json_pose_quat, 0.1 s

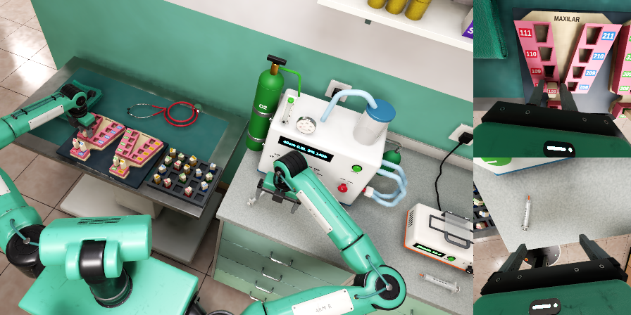R 513 -263 257, 0 0 -100, 0 -100 0, 110. L 606 554 64, 0 0 -100, -18 -98 0, 33. Camera -79 -243 1248, 57 13 -81, 36 -93 11
{"right": {"position": [0.513, -0.263, 0.257], "rotation": [0.001, 1.000, 0.000, -0.002], "gripper": 0.110}, "left": {"position": [0.606, 0.554, 0.064], "rotation": [0.002, -0.996, 0.089, 0.001], "gripper": 0.033}}

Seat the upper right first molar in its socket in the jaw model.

{"right": {"position": [0.512, -0.263, 0.257], "rotation": [0.000, 1.000, 0.000, -0.001]}, "left": {"position": [0.605, 0.554, 0.073]}}
